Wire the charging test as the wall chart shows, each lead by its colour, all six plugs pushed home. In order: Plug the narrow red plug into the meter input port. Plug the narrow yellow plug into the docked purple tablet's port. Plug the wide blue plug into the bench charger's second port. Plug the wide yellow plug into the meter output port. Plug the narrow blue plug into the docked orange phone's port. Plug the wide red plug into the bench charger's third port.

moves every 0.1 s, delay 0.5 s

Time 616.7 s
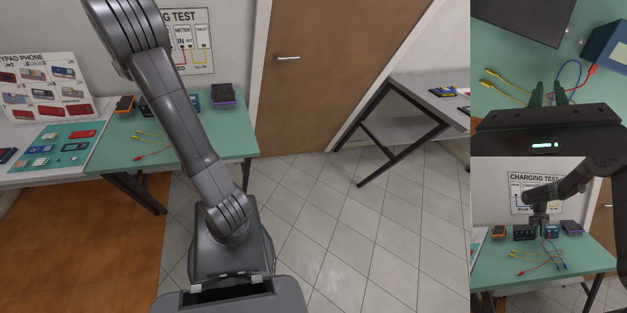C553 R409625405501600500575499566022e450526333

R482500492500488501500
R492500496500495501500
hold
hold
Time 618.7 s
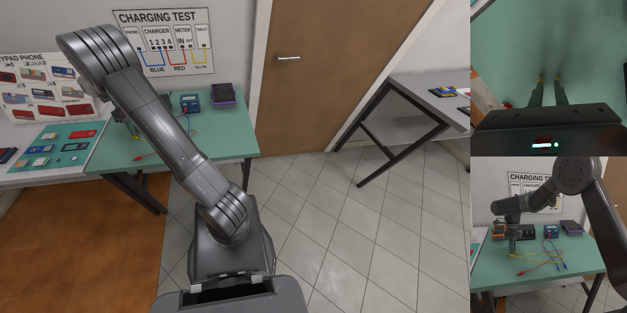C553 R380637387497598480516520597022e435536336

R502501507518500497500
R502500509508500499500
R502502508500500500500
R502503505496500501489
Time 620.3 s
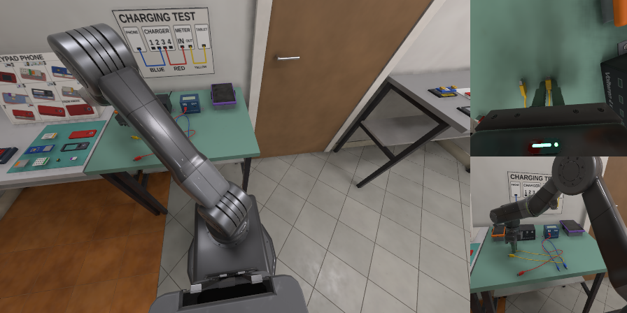C553 R381641394500600500516500599011e434536334

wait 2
R501497499
R502492499
R506483500500502501500
R512476502500504501500
R522474504500507500500
R531475506500510499500
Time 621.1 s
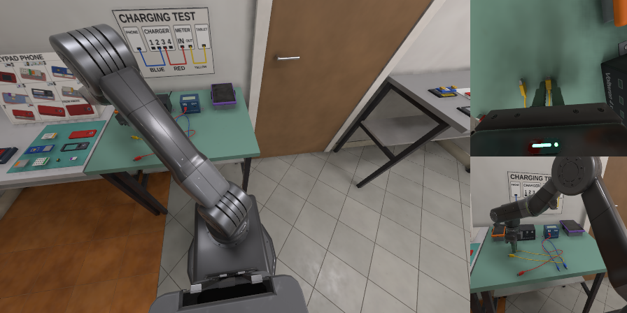C553 R381641394500600500516500599011e434536334

R541481509500514500500
R548488511500517500500
R553493512500518500500
R556497513500519499500
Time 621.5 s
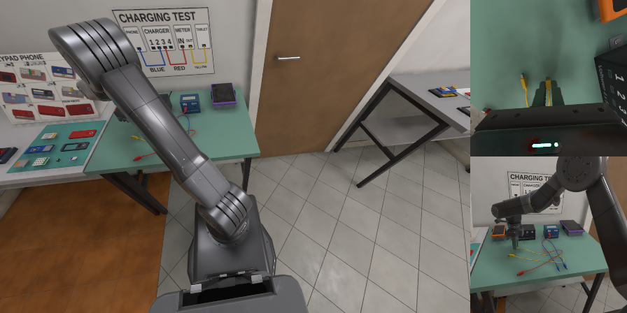C553 R386632396500600500523500597011e440531332

R557500513500519499500
R557500513500519500500
R558499512500520500500
R558500512500520499500
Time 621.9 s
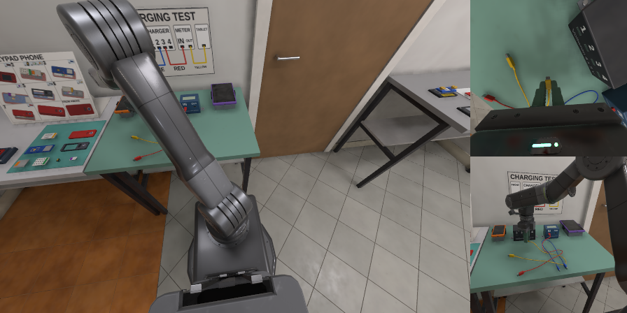C553 R406626401499600500546500589011e451524332

R557500513500519499500
R557500513500519500500
R557500513500519500500
R556500512500519499500
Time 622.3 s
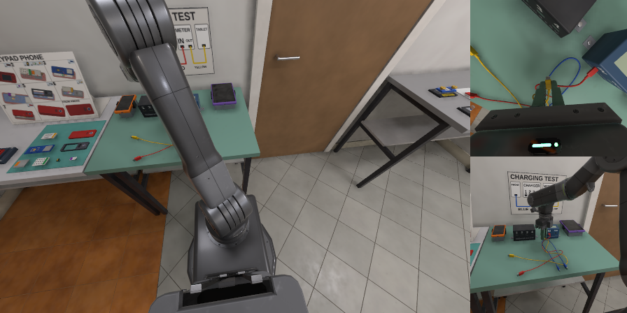C553 R431627407499600500570501571011e463521333

R556500513501520499500
R554500513501519499500
R545502515500515499500
R534504516500512499500
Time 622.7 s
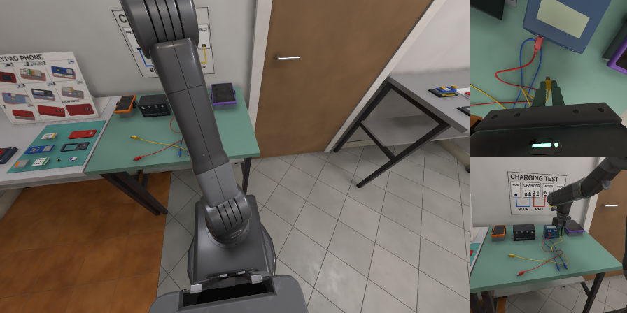C553 R457627413499600499588501547011e472520336

R521506516500508500500
R510506515500504500500
R503505511
R500503507
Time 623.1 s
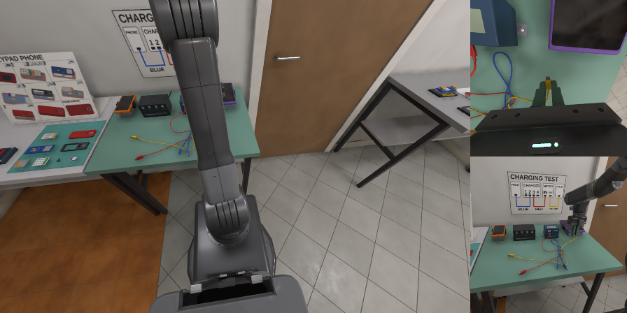C553 R477627418499600500597500524011e480521340

R499501503501500500500
hold
hold
hold
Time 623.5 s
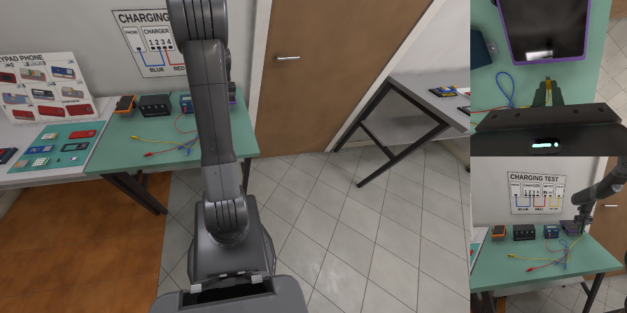C553 R485630426500600499599500514011e482524346

R500499502
R501499505
R501499506
R500499505
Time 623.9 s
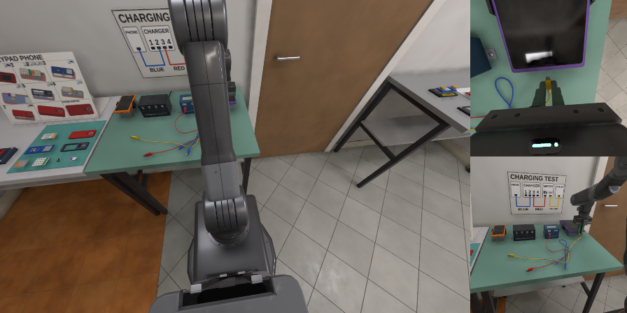C553 R485631427500600500599500514011e482525347

R499499504
R499499504
R499499504
R499499505
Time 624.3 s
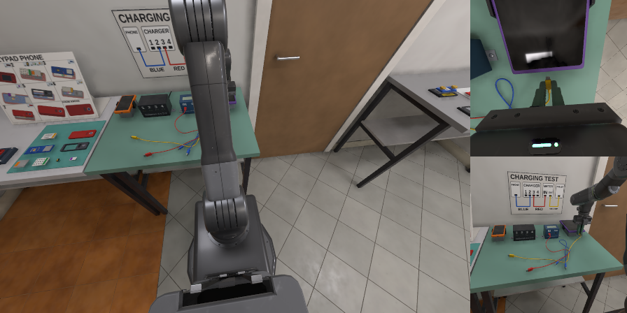C553 R485631429500600500599500514011e482525349

R499499507
R499499508
hold
hold
